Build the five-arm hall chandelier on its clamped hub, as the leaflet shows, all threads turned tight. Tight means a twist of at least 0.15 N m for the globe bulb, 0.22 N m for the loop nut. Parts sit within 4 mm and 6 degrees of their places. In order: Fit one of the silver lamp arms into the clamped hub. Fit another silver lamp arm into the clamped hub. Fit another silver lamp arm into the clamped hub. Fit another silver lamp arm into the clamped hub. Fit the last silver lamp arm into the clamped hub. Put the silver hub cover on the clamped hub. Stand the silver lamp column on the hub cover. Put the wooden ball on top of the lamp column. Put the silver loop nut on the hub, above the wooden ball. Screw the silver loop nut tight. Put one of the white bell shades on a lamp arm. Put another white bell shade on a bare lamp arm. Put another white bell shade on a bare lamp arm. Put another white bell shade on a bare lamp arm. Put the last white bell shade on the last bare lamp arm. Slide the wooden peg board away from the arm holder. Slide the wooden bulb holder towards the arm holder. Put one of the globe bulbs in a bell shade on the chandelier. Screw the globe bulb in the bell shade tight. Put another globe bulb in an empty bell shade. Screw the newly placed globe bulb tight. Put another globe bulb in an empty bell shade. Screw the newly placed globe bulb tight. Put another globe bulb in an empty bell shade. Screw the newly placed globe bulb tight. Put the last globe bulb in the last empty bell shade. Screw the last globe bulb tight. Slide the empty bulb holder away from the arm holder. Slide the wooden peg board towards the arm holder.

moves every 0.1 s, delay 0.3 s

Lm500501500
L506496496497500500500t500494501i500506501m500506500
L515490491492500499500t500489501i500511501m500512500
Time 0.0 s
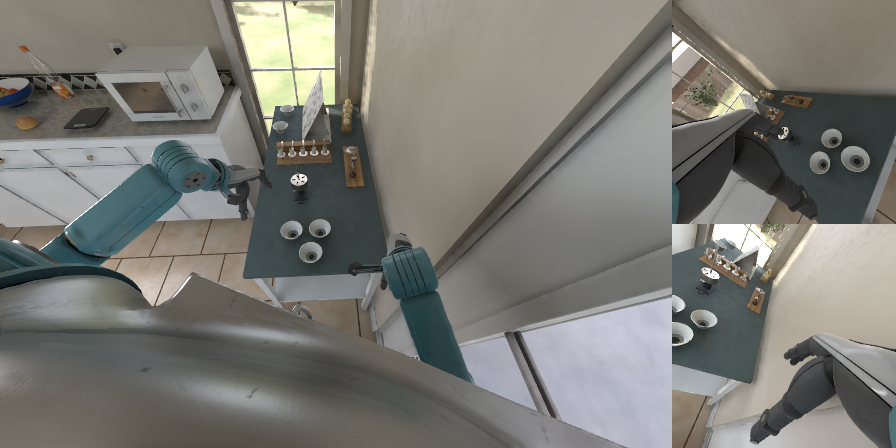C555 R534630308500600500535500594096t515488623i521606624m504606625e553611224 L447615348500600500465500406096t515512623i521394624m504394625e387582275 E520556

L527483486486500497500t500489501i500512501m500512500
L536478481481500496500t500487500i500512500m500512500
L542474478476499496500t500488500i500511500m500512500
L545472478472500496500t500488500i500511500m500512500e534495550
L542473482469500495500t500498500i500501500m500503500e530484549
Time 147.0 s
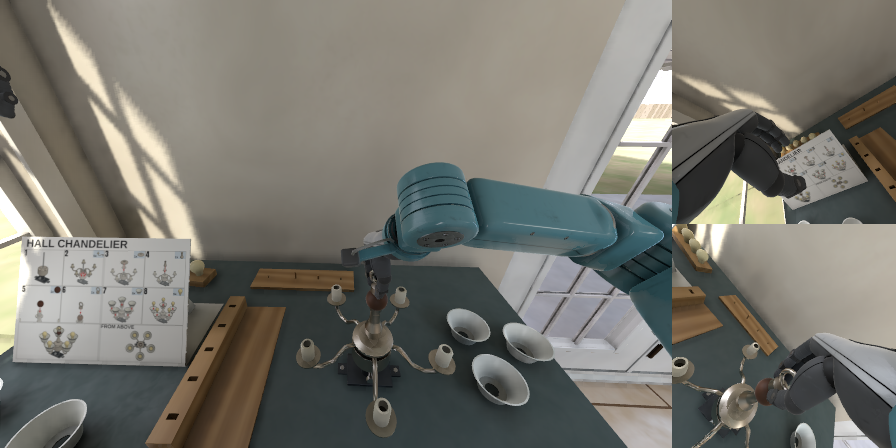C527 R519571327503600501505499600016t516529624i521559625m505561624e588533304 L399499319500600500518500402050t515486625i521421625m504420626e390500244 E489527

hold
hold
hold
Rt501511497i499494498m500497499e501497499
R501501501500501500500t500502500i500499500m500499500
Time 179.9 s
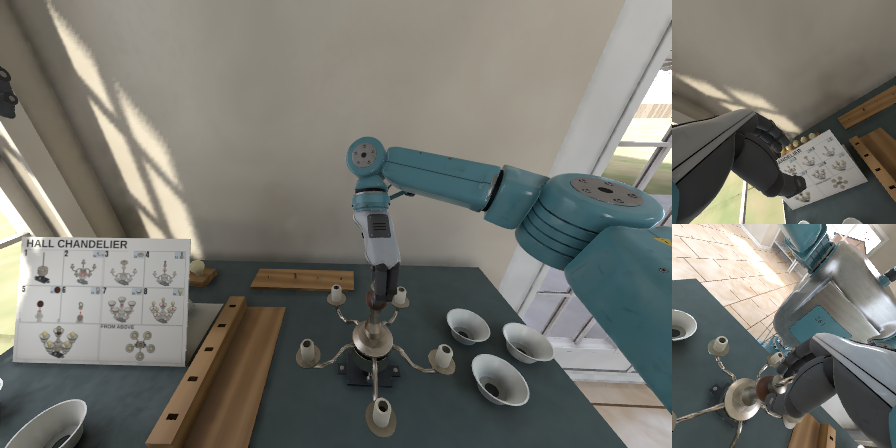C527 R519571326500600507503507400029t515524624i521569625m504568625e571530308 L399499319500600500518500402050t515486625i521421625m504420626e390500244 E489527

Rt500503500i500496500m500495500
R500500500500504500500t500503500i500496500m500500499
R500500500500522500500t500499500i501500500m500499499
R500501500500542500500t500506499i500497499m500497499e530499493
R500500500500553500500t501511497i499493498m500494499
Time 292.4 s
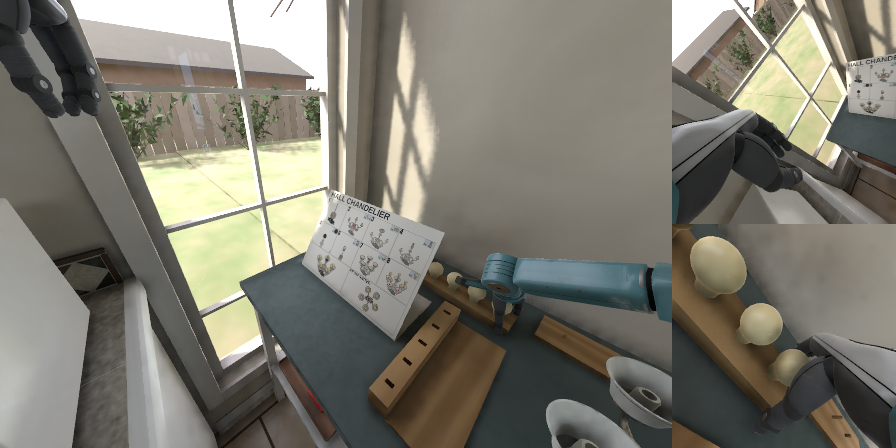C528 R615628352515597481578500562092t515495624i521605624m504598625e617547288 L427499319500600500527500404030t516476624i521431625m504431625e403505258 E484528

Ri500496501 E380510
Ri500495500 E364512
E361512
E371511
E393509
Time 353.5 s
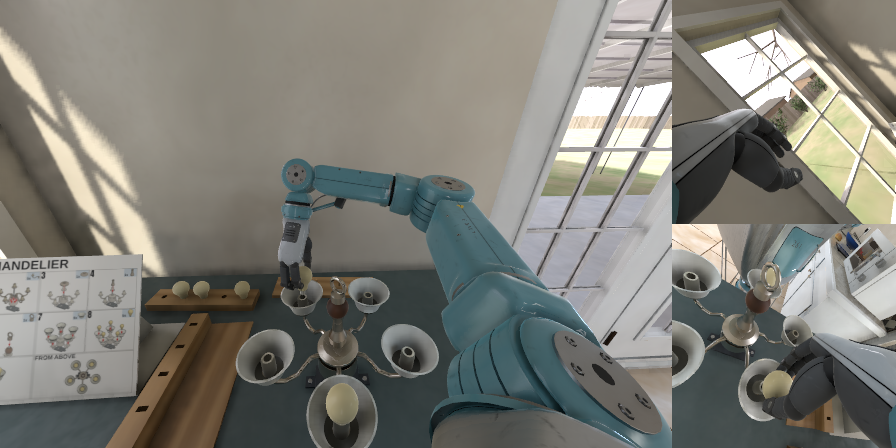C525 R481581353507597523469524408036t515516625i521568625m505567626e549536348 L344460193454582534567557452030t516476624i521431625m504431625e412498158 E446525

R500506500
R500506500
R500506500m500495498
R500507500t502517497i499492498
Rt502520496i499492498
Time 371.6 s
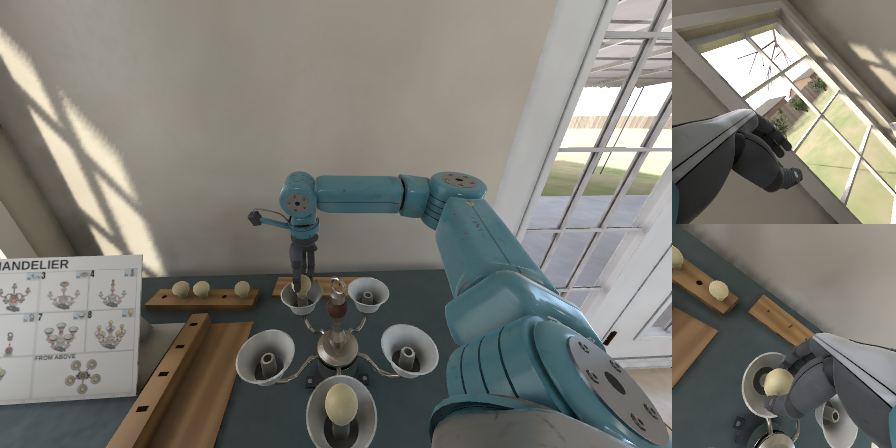C525 R480587354481590462540543581035t515520624i521571625m504570625e552534347 L344460193454582534567557452030t516476624i521431625m504431625e412498158 E446525

R502500497500553499500
R501500498500534499500t503521495m500493498
hold
R500499500500502500500
hold
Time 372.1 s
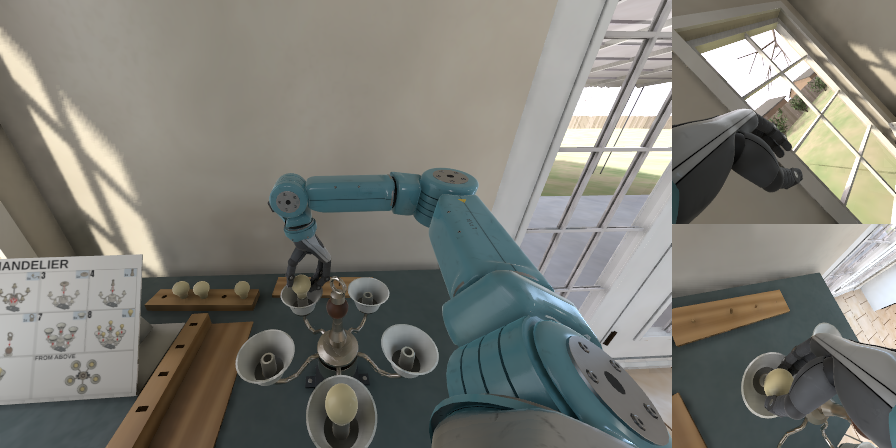C525 R480587354460591487586542528035t515520624i521571625m504570625e548533347 L344460193454582534567557452030t516476624i521431625m504431625e412498158 E446525

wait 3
R499499500
hold
hold
R500499500500501500500t502515497i500490498m500494498
Rt501505499i500496499m500498499
Rt500499500i500501500m500501500
R500499500500497500500t500499500i500501500m500501500
R499499502500477500500t500498500i500502500m500502500e502498499
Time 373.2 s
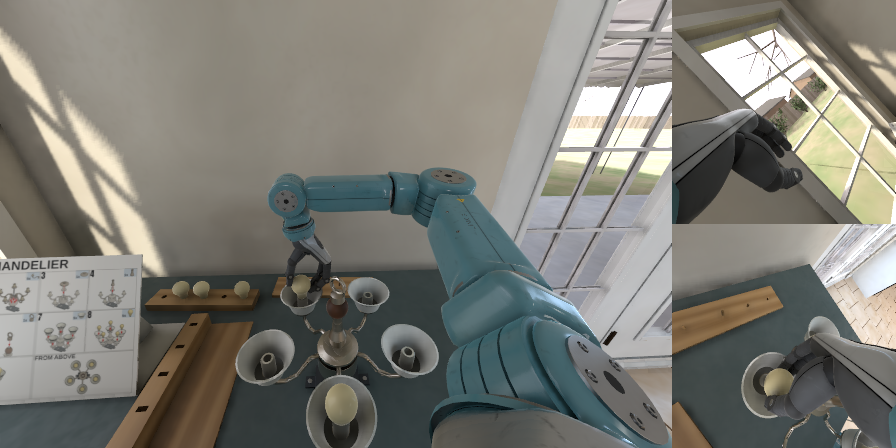C525 R480587354459591488587542526035t515520624i521572625m504571626e548533347 L344460193454582534567557452030t516476624i521431625m504431625e412498158 E446525

R498499503500456500500t500498500i500502500m500502500
R497500503500445500500t500494500i500505500m500507500
R496500502500443500500i500506500m501509499e509503499
R496500501500443500500m500506499e508502499
R496500500501444500500e507502499
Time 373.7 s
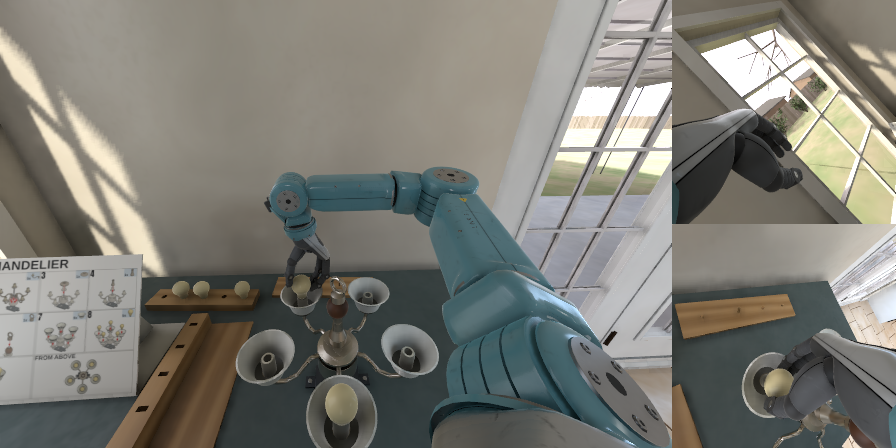C525 R480586354468590472569543559041t515518624i521575625m504574626e550533347 L344460193454582534567557452030t516476624i521431625m504431625e412498158 E446525

R496500500500444500500e507502499
R496500499500443500500
R497500498500443500500
R497500497500444500500
R498500497500444500500
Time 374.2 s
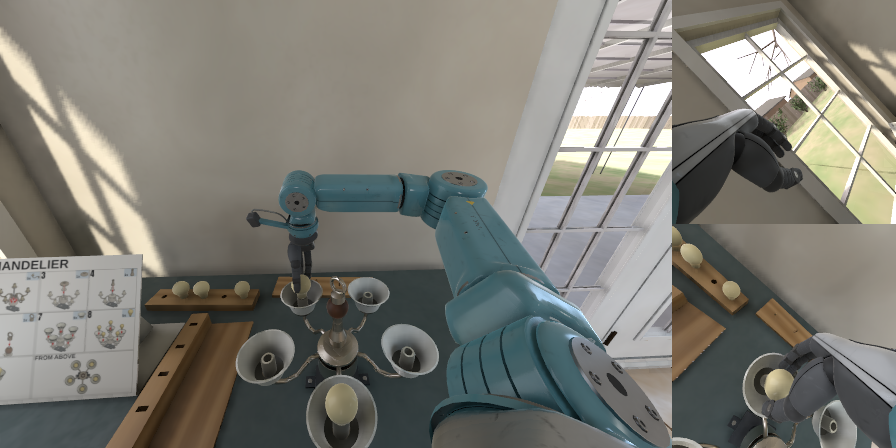C525 R479586354512591459476542587052t515513624i521580625m504581625e553534346 L344460193454582534567557452030t516476624i521431625m504431625e412498158 E446525

R498500497500443500500e497500500
R499500496500443500500
R499500496500443500500
R500500496500444500500
R501500497500444500500e492499502
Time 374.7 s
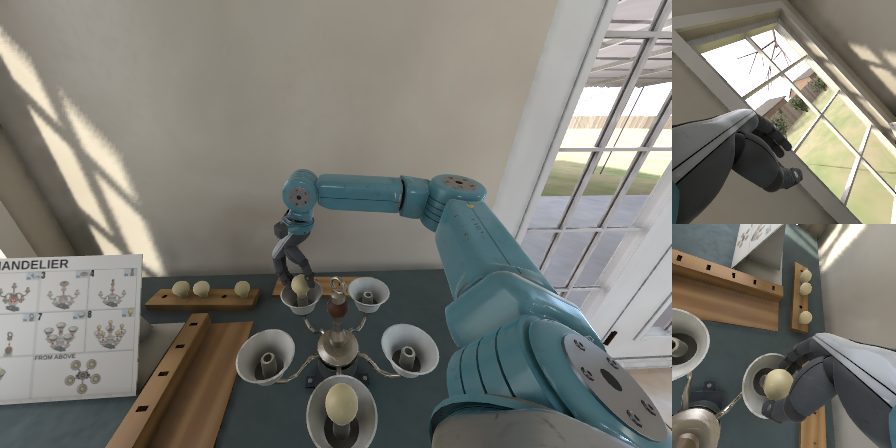C525 R479586354540591485416542533052t515513624i521580625m504581625e552535347 L344460193454582534567557452030t516476624i521431625m504431625e412498158 E446525

R502500496500443500500
R503500497500443500500
R504501498500443500500e492498502
R504500499500444500500
R504499499500444499500
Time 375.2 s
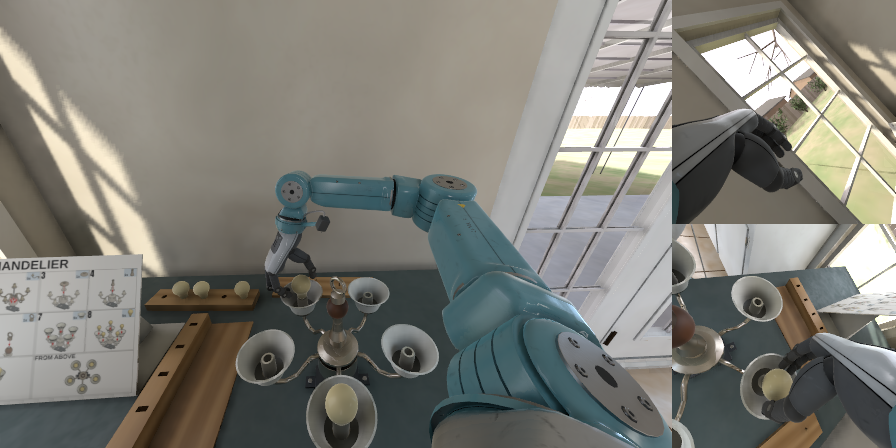C525 R479586353533591526428542445052t515513624i521580625m504581625e548536348 L344460193454582534567557452030t516476624i521431625m504431625e412498158 E446525

R504500500500444499500
R504500501500443500500e497498500
R504500501500443500500
R503500502501444500500
R502501503500444500500
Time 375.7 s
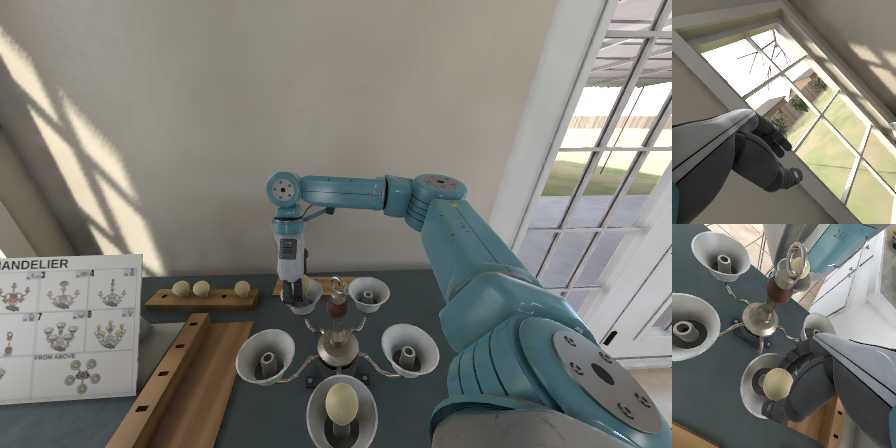C525 R480586353496591542510542410052t515513624i521580625m504581625e545535348 L344460193454582534567557452030t516476624i521431625m504431625e412498158 E446525

R502500504500444500500
R502500503500447500500e503499500
R501500502500466500500
R500500501500487500500
hold
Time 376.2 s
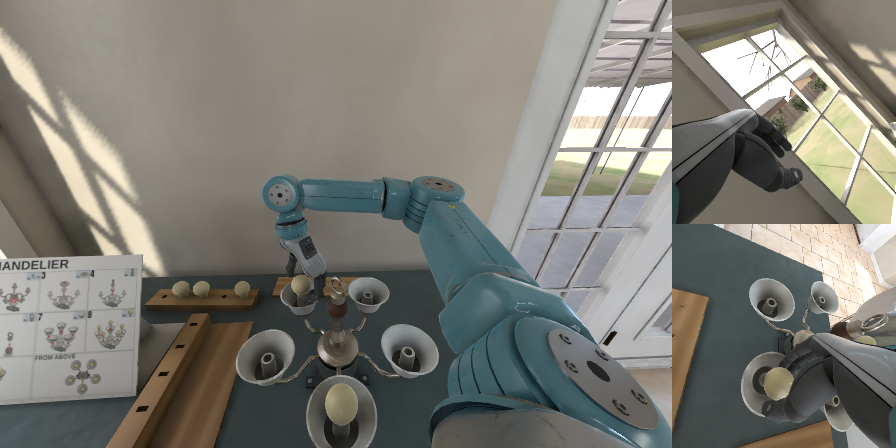C525 R480586354460591514585542469052t515513624i521580625m504581625e546536348 L344460193454582534567557452030t516476624i521431625m504431625e412498158 E446525

hold
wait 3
R500501500
hold
hold
hold
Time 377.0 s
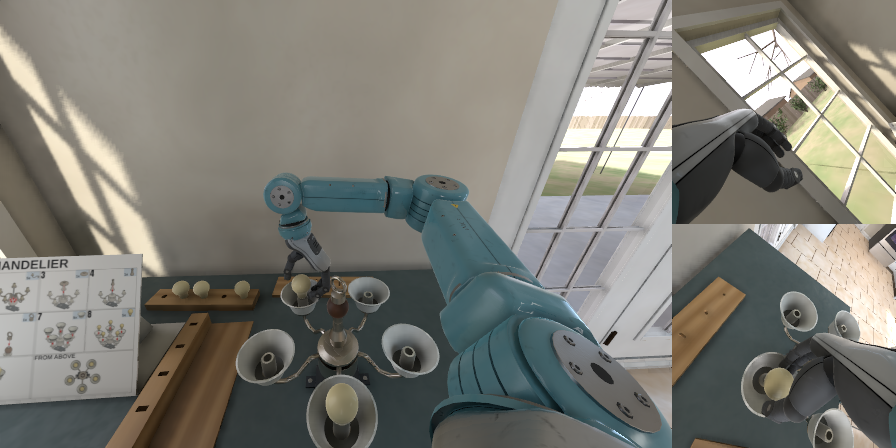C525 R480586354459591510588542479052t515513624i521580625m504581625e546536348 L344460193454582534567557452030t516476624i521431625m504431625e412498158 E446525

Rt500506500i500495500m500496500
R500500500500501500500
Ri500495500m500496500
Rt500504500i500495500m500496500
Rt500504500i500495500m500496500
Ri500495500m500496500
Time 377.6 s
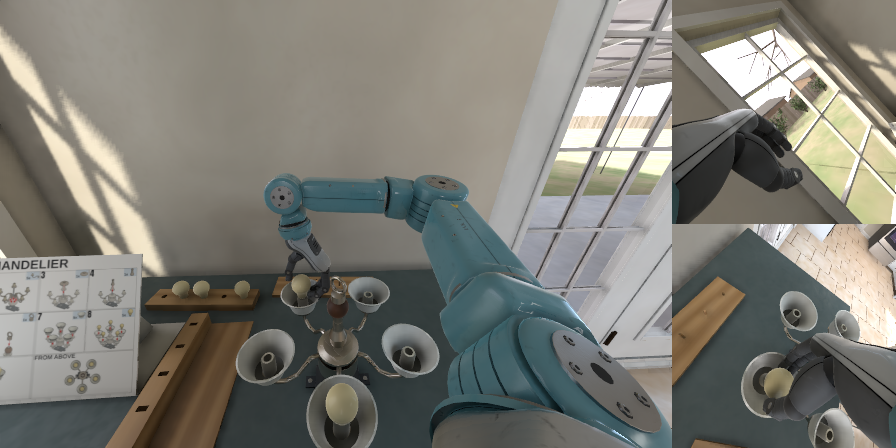C525 R480586354459591510588542478043t515518624i521576625m504577625e546536348 L344460193454582534567557452030t516476624i521431625m504431625e412498158 E446525

Rt500499500i500501500m500496500
R500500499500503500500i500501500m500496501
R499500498500522500500m500496501
R498500497500543500500t501505499i500495499m500500499
R498500497500554500500t501512498i500491498m500498498e497498500
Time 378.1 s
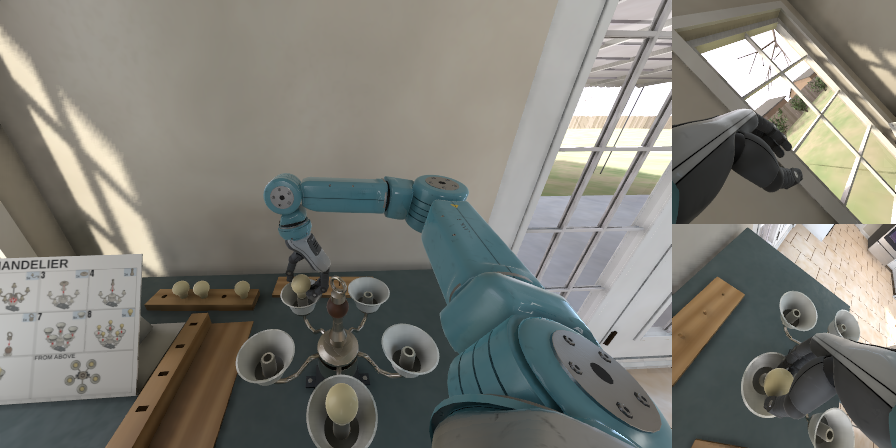C525 R480586354460591512587542474040t515518624i521574626m504572626e546536348 L344460193454582534567557452030t516476624i521431625m504431625e412498158 E446525

R497500497500556500500t502517497i499488498m500497498
R497500497500556500500t501513498i499490498
R497500498500556500500t502513498i499490498m501496499e502499500
R496500499500557500500t502515497i499489498m501496499
R496500500500557500500t502517496i499487497m501495499
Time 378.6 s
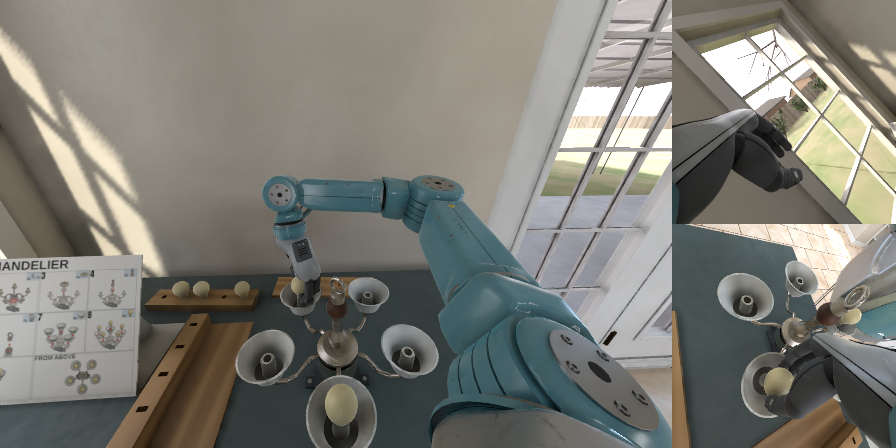C525 R480587353487590541527543414036t515521624i521572625m504572625e545537348 L344460193454582534567557452030t516476624i521431625m504431625e412499158 E446525

R496500501500557501500t502518496e506499500
R496500502500556501500e507497499
R496500502499556501500
R497500503499557501500
R498500504500557500500
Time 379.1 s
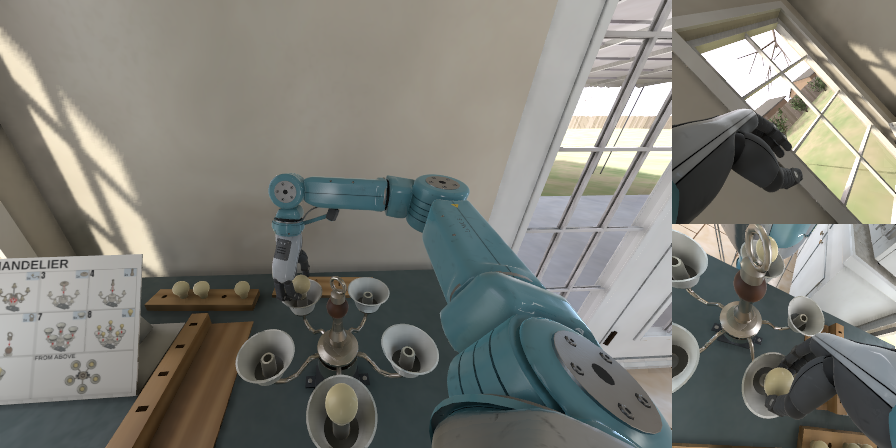C525 R480586353525590535447543427035t515521624i521572625m504571625e547535348 L344460193454582534567557452030t516476624i521431625m504431625e412498158 E446525

R498500504500556500500e509499499
R499500504500556501500e509498497
R500500504500557501500e508498498
R501500504500557500500e507499498
R501500504500557500500e505499499
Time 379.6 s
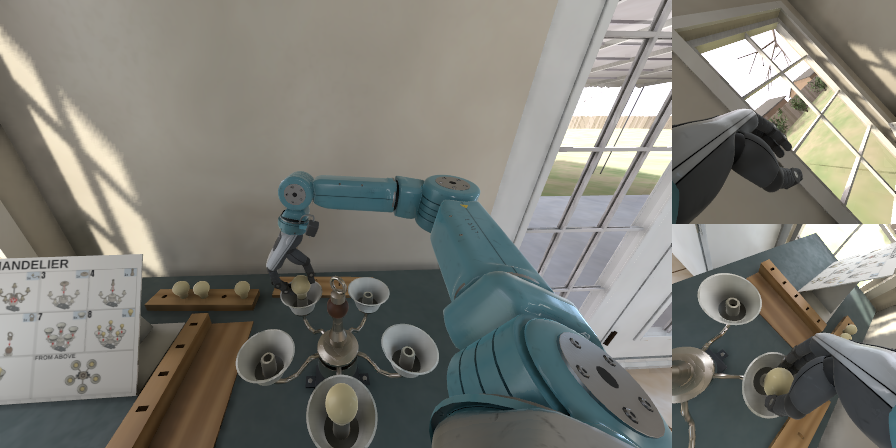C525 R479587354543590497410543507035t515521624i521572625m504571625e552536347 L344460193454582534567557452030t516476624i521431625m504431625e412498158 E446525

R502500504500557501500e503499499
R503500503501556501500e502498499
R503500503501556500500
R503500502500557500500
R504500501500557500500
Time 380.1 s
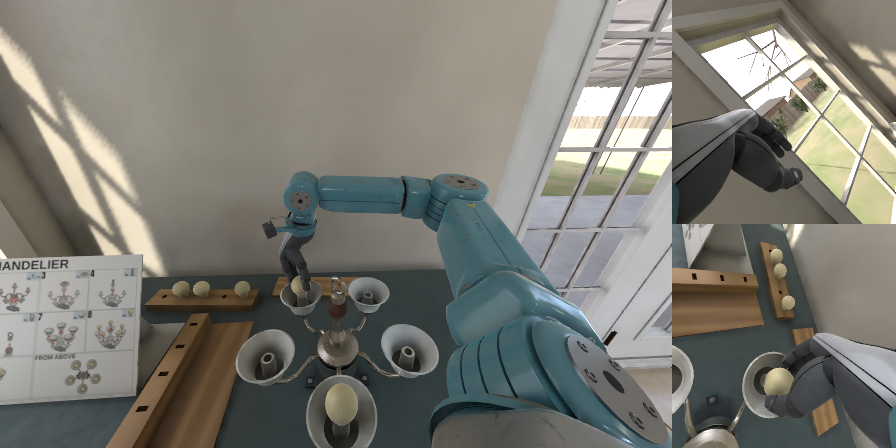C525 R480587354519591462459542581035t515521624i521572625m504571625e554535346 L344460193454582534567557452030t516476624i521431625m504431625e412498158 E446525

R504500500500557500500e493495500
R503500499500557500500e491492500
R503500498500557500500
R503500497500556500500
R502500497500553499500t504518496m500495499
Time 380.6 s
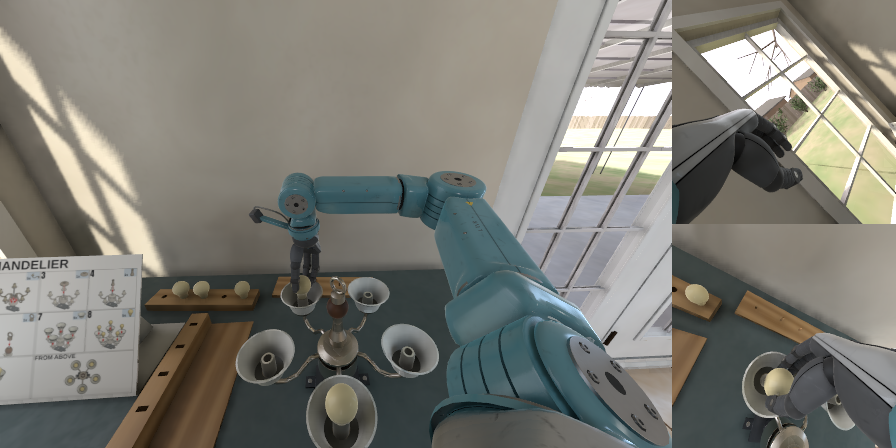C525 R480587354473590467556543571035t514521624i521572625m504571625e552533347 L344460193454582534567557452030t516476624i521431625m504431625e412498158 E446525

R501500498500534499500
hold
R500500500500502500500
hold
hold
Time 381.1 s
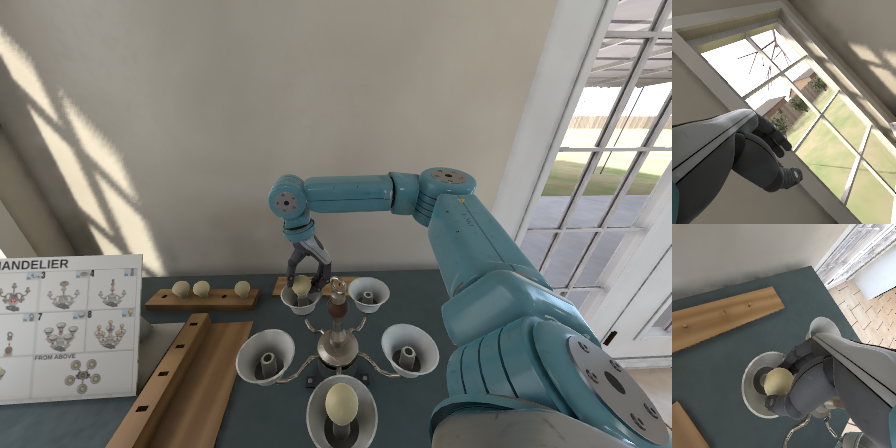C525 R480587354460591488587542527035t515521624i521572625m504571625e548532347 L344460193454582534567557452030t516476624i521431625m504431625e412498158 E446525

Rt502509499i500493499m500498500
R500500500499501500500t499500500i500499500m500499500
Rt500499500i500501500m500501500
R500500500500497500500t500499500i500502500m500502500
R499500501500478500500t500498500i500502500m500503500e503498499
R498500503500457500500t500498500i500503500m500503500
R497500503500447500500t500493500i500506500m500507500
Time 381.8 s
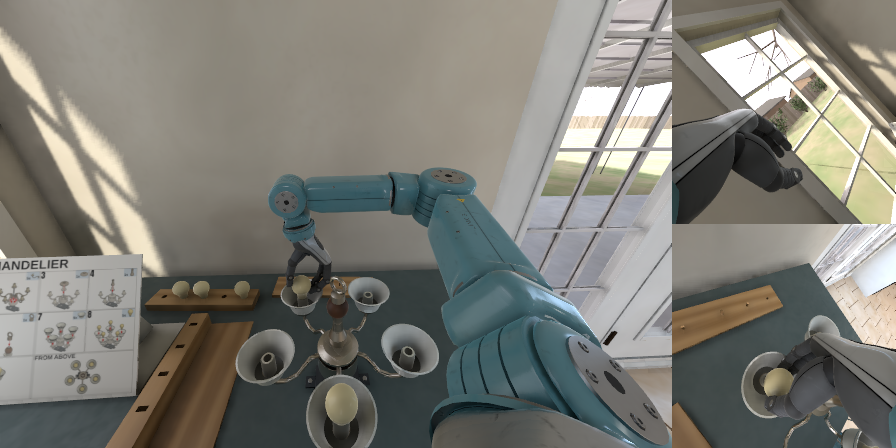C525 R480587354459591488587542526038t514519624i522573626m504572626e548533347 L344460193454582534567557452030t516476624i521431625m504431625e412498158 E446525

R497500502500445500500t501495500
R497500501500445500500e507503499
R497500501500445500500i499502500
R496500500500445500500
R496500500500445500500e505502499
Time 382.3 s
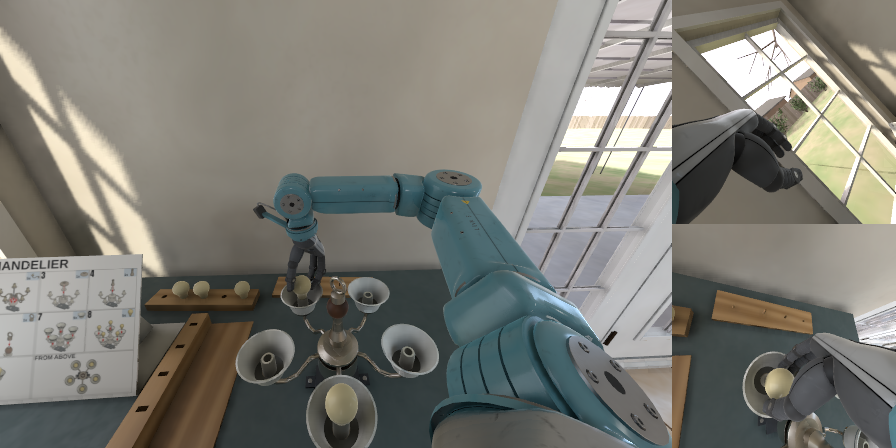C525 R480587354481590462542543580051t515514624i522580626m504580626e552534347 L344460193454582534567557452030t516476624i521431625m504431625e412498158 E446525

R496500499500445501500e504500499
R497499498500445501500
R498499497500445500500
R498500496500446500500
R498500496500445500500
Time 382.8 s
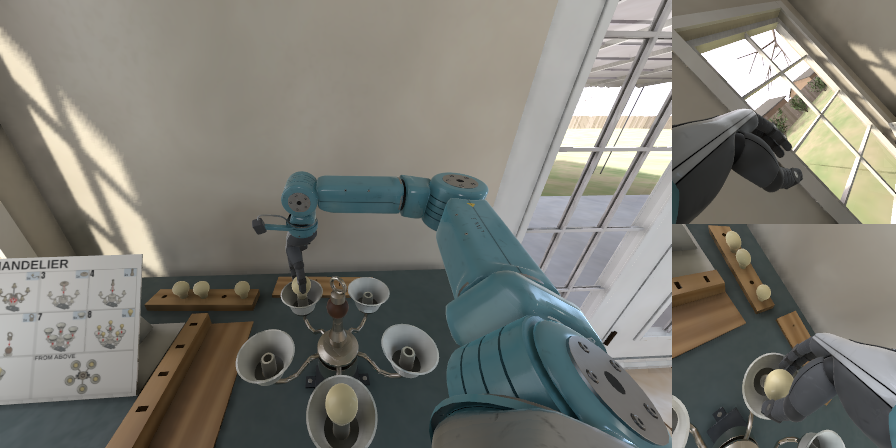C525 R479587354521591463454542578052t515513624i521581626m504580626e554535346 L344460193454582534567557452030t516476624i521431625m504431625e412498158 E446525

R499500496500445500500e494500502
R500500496500445500500e493498502
R501500497500446500500e493498501
R502500497500445500500
R502500497500445500500
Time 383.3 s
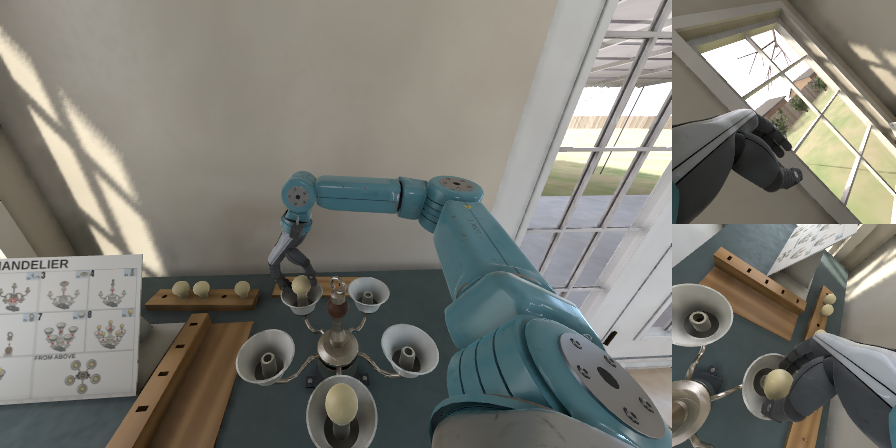C525 R479587353542591502409542495052t515513624i521581626m504580626e551536347 L344460193454582534567557452030t516476624i521431625m504431625e412498158 E446525

R503500497500445500500
R503500498500445500500e492498501
R504500499500446500500
R503500499501449500500
R502501499500467500500
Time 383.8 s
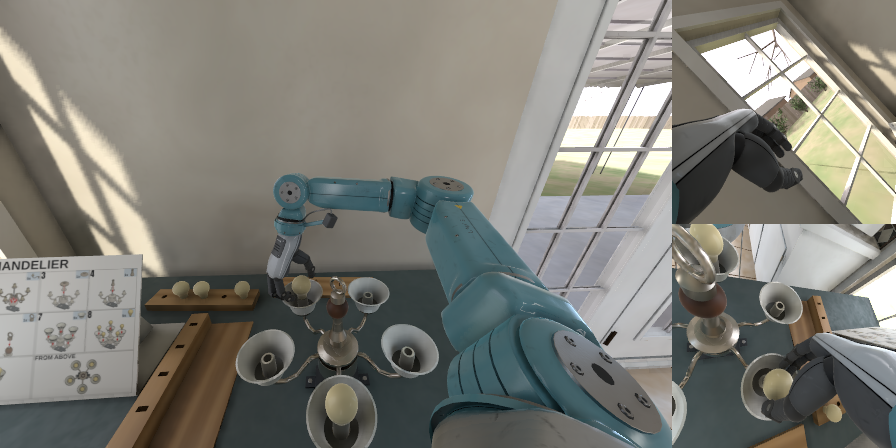C525 R480587353525591534447542426052t515513624i521581626m504580626e547536348 L344460193454582534567557452030t516476624i521431625m504431625e412498158 E446525

hold
R500500501
hold
hold
Rt500505500i500495500m500494500
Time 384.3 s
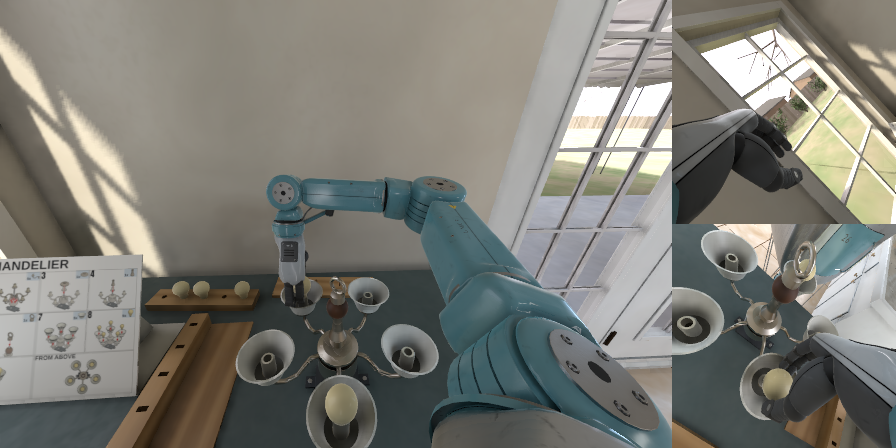C525 R480587353501591542497542409052t515513624i521581626m504580626e546537348 L344460193454582534567557452030t516476624i521431625m504431625e412499158 E446525

R501500501501501500500
Rt500505500i500495500
Rt500504500i500494500m500494500
Rt500504500i500494500m500494500
Ri500494500m500494500
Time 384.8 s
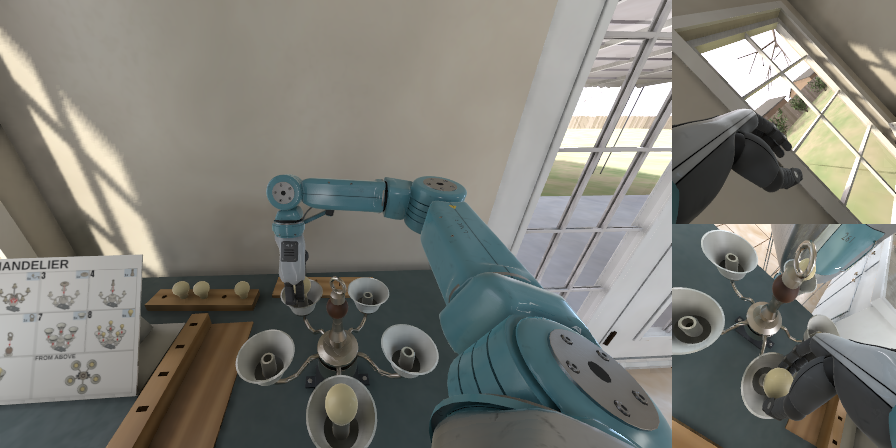C525 R480587354502590543496543410043t515518624i521576626m504575626e546537348 L344460193454582534567557452030t516476624i521431625m504431625e412499158 E446525

Rt499500500i500498499m500499499
Rt500508499i500494499m500497499
Rt501516497i500489498m500495498
R499500500500504500500t502521495i500486497m501492498
R498500500500524500500t501520495m501492497
R496500501500545500500t501521495i499484496m501491497e503497500
R496500502500556500500e506496499
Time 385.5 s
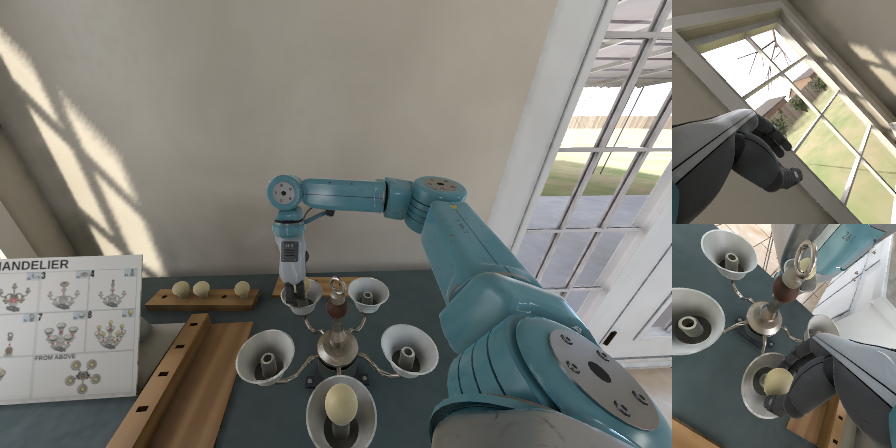C525 R480587354503590543494543410036t515521624i521572626m504571626e546537348 L344460193454582534567557452030t516476624i521431625m504431625e412499158 E446525

R496500502500559501500t502521495e508498499
R496500503500560501500i499485496e510499498
R497500504500560501500
R498500504500559501500
R499500504500559501500
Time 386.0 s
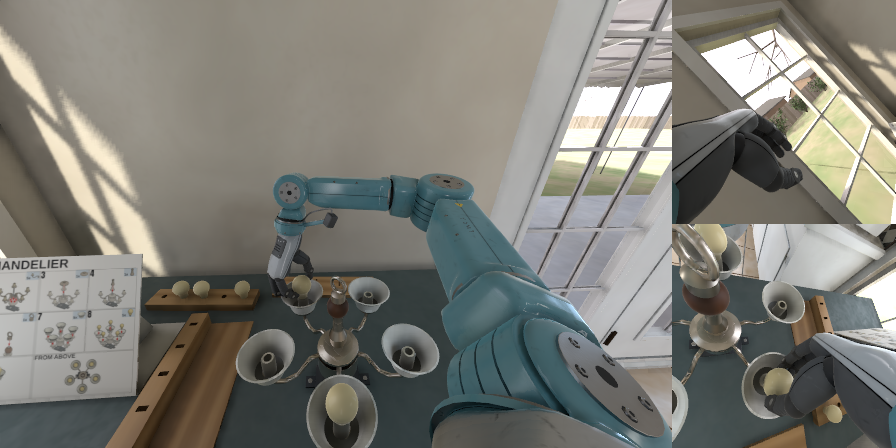C525 R480587354537590523423543453035t515521624i522571626m504571625e549535347 L344460193454582534567557452030t516476624i521431625m504431625e412498158 E446525

R500500504500560501500
R501500504500560501500e507498497
R501500504500560501500e505496498
R502500504500560501500e502497499
R503500503500560501500t504522495m500492498e501498499
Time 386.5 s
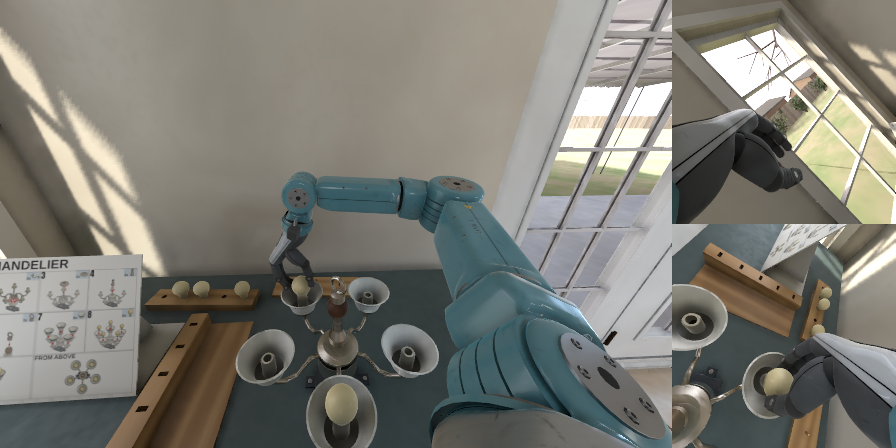C525 R480587354535590475428543554035t515521624i522571626m504571625e553536347 L344460193454582534567557452030t516476624i521431625m504431625e412498158 E446525

R503500502501558500500
R503500501501548500500
R502500500501538500500
R502499500500533500500
R502500500500531500500
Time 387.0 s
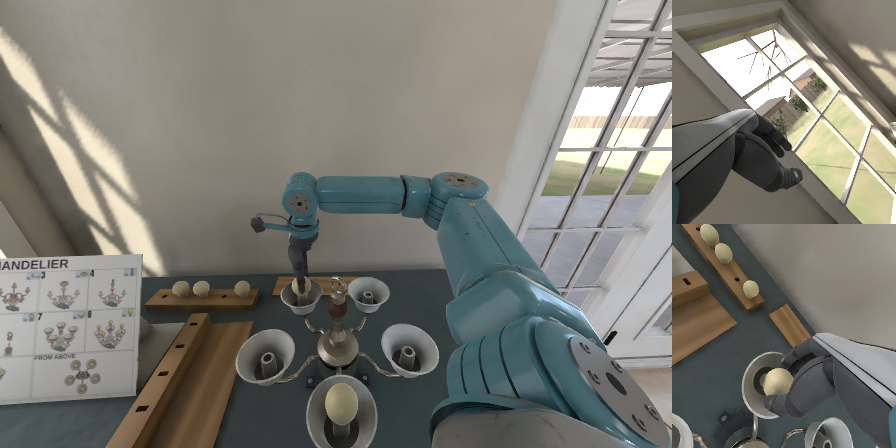C525 R480587354498591458504542591035t515521624i522571625m504570626e553534347 L344460193454582534567557452030t516476624i521431625m504431625e412498158 E446525

R501500500500531500500e496496500
R502499499500531500500
R502499499500531500500
R501500499500529500500t507522494
R501500499500519499500
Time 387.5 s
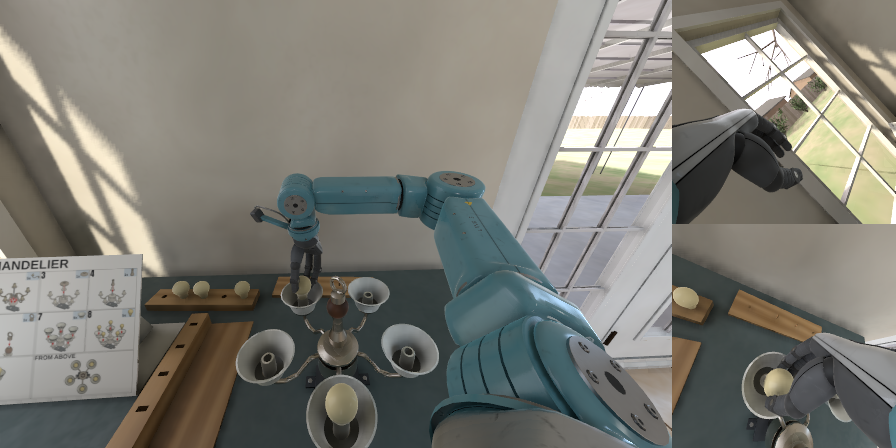C525 R480587354477591464548542577035t513521624i522571625m504571626e552534347 L344460193454582534567557452030t516476624i521431625m504431625e412498158 E446525

Rt510522494
hold
R500499500500501500500
Rt511521495i497485496
hold
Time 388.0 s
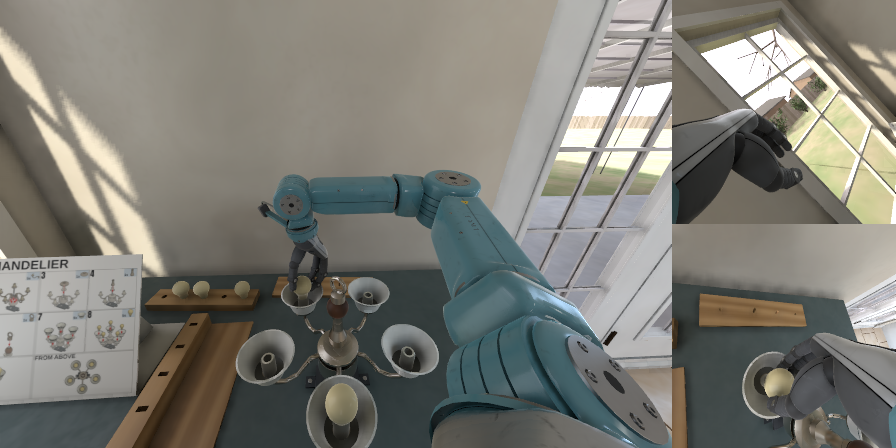C525 R480587354469591472567542561034t512522624i523571626m504571626e550534347 L344460193454582534567557452030t516476624i521431625m504431625e412498158 E446525

hold
Rt505511498i499492498m500495499
Rt498500500i501500500m501500500
Rt498499500i501501500m500501500
Rt499499500i501501500m500502500
